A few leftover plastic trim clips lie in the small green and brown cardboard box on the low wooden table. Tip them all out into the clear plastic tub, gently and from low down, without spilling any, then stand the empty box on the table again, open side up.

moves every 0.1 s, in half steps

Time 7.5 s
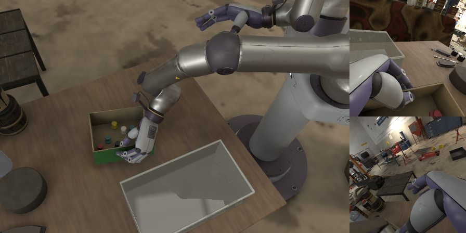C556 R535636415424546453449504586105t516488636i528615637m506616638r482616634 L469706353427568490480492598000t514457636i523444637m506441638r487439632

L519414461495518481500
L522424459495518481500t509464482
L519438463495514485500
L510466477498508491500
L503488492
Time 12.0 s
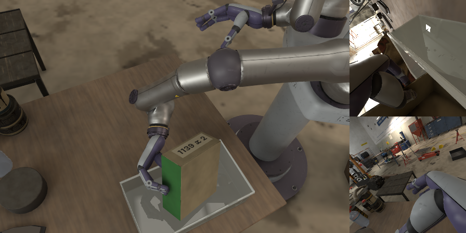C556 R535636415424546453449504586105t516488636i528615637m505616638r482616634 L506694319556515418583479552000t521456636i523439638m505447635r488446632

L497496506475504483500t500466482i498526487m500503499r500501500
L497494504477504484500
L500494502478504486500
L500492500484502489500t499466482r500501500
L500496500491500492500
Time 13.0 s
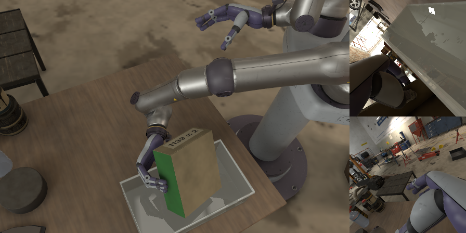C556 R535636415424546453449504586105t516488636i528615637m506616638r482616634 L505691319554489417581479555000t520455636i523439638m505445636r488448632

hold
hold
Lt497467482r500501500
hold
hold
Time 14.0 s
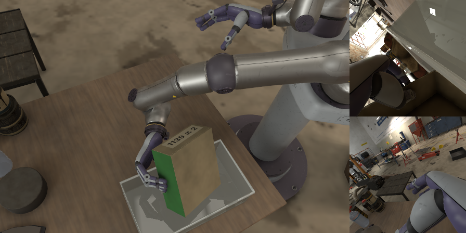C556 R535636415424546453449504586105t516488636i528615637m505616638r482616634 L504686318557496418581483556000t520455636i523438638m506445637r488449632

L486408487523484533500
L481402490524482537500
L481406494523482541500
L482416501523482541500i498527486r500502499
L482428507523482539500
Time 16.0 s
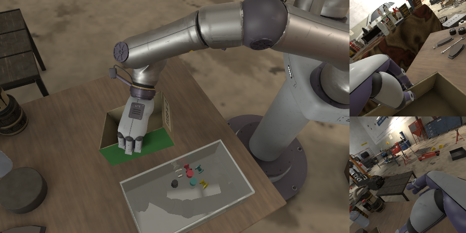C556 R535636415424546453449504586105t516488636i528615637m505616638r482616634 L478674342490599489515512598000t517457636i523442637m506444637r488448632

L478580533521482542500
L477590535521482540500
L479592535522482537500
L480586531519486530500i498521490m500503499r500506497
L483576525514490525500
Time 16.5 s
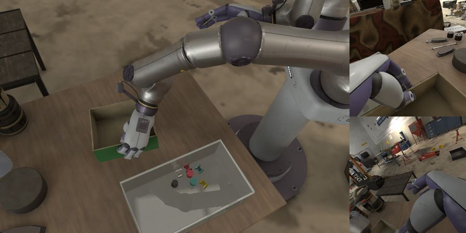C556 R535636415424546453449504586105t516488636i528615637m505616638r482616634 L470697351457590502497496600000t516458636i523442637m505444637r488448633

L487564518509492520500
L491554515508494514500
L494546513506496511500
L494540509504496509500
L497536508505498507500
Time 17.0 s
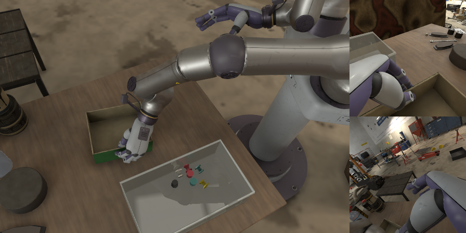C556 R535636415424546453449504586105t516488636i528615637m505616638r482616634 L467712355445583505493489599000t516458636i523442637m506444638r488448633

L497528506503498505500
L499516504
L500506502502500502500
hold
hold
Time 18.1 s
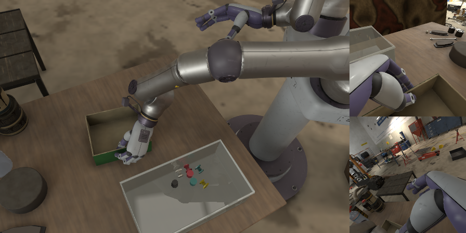C556 R535636415424546453449504586105t516488636i528615637m506616638r482616634 L467715356443582506492488599003t517461637i523440637m505442638r488446632

L500478500t500504499i501494500m500493500r499493501
L502460500t500510500i501489500m500487500r499489500
L506442501t500514501i501484501m500487500r499485501
L511430504t500516501i502482501m500486500r498483501
L519420506t500517500i502482500m500484500r498480501
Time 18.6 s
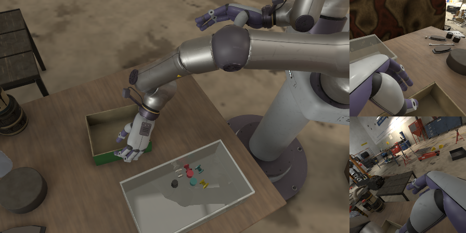C556 R535636415424546453449504586105t516488636i528615637m505616638r482616634 L468703357443582506492488599033t517475637i525423638m505426638r486429633

L531416508t500513500i501486500m500483500
L541422511r499487500
L546432513r499491500
L546446513
L541462511
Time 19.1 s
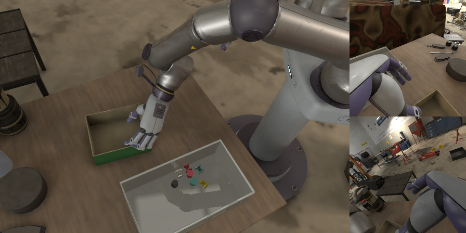C556 R535636415424546453449504586105t516488636i528615637m506616638r482616634 L479683359442582506493488599062t516488637i526410638m505409638r485409634

L525480509
hold
hold
hold
hold
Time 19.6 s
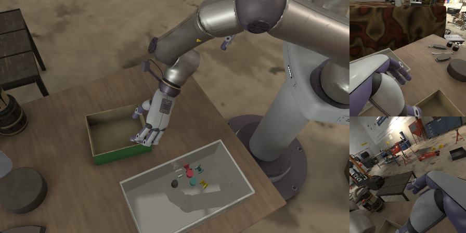C556 R535636415424546453449504586105t516488636i528615637m505616638r482616634 L482680361443582506492488599062t516488637i526410638m505409638r485409634

hold
hold
hold
hold
hold
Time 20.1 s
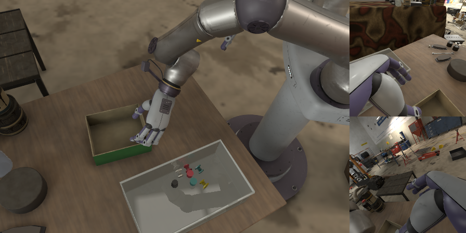C556 R535636415424546453449504586105t516488636i528615637m506616638r482616634 L482680361443582506492488599062t516488637i526410638m505409638r485409634

done
